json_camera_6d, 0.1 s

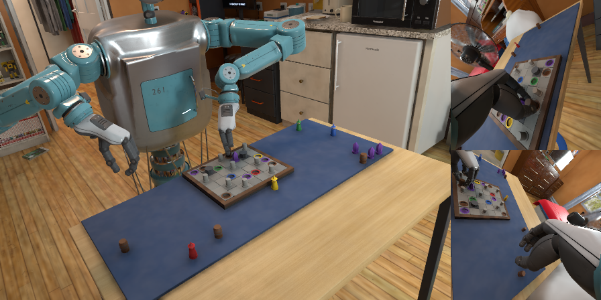R -237 41 805, 11 87 47, 95 5 -30, 21, tips 15 29 124, 24 65 125, 6 65 125. L 8 -4 1074, 11 87 48, 2 -48 88, 6, tips 15 -31 125, 15 -59 126, 7 -44 66. Base. Camera 1341, -11 -87 -48
{"right": {"position": [-0.237, 0.041, 0.805], "rotation": [0.282, -0.483, 0.829, 0.954, 0.046, -0.297], "gripper": 0.021, "thumb": [0.015, 0.029, 0.124], "index": [0.024, 0.065, 0.125], "middle": [0.006, 0.065, 0.125]}, "left": {"position": [0.008, -0.004, 1.074], "rotation": [-0.994, 0.081, 0.071, 0.024, -0.481, 0.876], "gripper": 0.006, "thumb": [0.015, -0.031, 0.125], "index": [0.015, -0.059, 0.126], "middle": [0.007, -0.044, 0.066]}, "base": [0.000, 0.000, 0.000]}

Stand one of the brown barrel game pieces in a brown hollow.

{"right": {"position": [-0.237, 0.041, 0.805], "rotation": [0.280, -0.482, 0.830, 0.954, 0.046, -0.295], "gripper": 0.020, "thumb": [0.015, 0.029, 0.124], "index": [0.024, 0.065, 0.125], "middle": [0.006, 0.064, 0.125]}, "left": {"position": [0.009, 0.001, 1.077], "rotation": [-0.994, 0.081, 0.072, 0.024, -0.481, 0.877], "gripper": 0.000, "thumb": [0.016, -0.039, 0.123], "index": [0.017, -0.052, 0.124], "middle": [0.007, -0.044, 0.066]}, "base": [0.000, 0.000, 0.000]}
